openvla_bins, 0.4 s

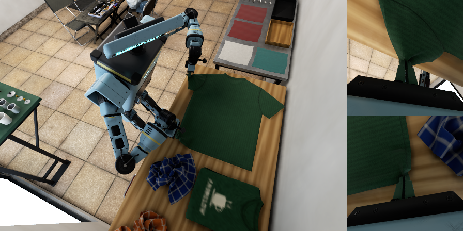R 20 126 1087, 26 56 79, -37 81 -45, 3. L 118 -303 1289, -8 49 87, -16 85 -50, 4. Base. Camera 1852, -5 -51 -86

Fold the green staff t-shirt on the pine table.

144 124 107 134 116 134 3 160 119 87 128 137 135 3 128 128 128
